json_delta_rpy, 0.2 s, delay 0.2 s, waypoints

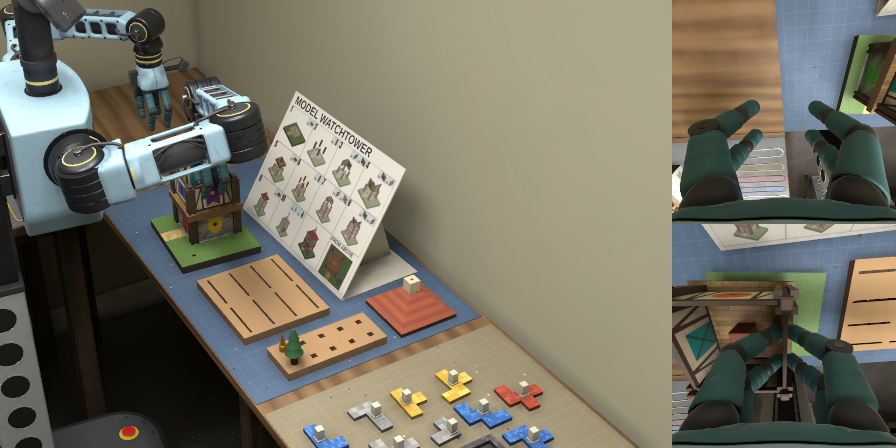R 369 37 141, 0 -2 -100, 6 -100 2, 0, tips 19 -7 131, 19 9 131, -19 8 131, -19 -8 130. L 329 319 190, 0 0 -100, 5 -100 0, 50, tips 19 33 131, 19 -33 131, -19 -33 131, -19 33 131. Base. Camera -178 -1845 1305, 34 77 -54, 91 -41 0

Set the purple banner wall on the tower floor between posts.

{"right": {"position": {"x": -0.1, "y": 0.0, "z": -0.9}, "grip": 0.16, "thumb": {"thumb_x": 0.0, "thumb_y": -9.1, "thumb_z": 0.0}, "index": {"index_x": 0.0, "index_y": 8.4, "index_z": 0.1}, "middle": {"middle_x": 0.0, "middle_y": 8.3, "middle_z": 0.2}, "ring": {"ring_x": 0.0, "ring_y": -9.1, "ring_z": 0.1}}, "left": {"position": {"x": 0.2, "y": -0.3, "z": 0.1}, "rotation": {"roll": 0.2, "pitch": 0.0, "yaw": 0.2}, "thumb": {"thumb_x": 0.0, "thumb_y": 0.2, "thumb_z": 0.7}, "index": {"index_x": 0.0, "index_y": 0.4, "index_z": 0.1}, "middle": {"middle_x": 0.0, "middle_y": 0.6, "middle_z": 0.1}, "ring": {"ring_x": 0.0, "ring_y": -0.6, "ring_z": 0.5}}, "base": {"forward": 0.1, "left": 0.1, "turn_left": 0.0}}
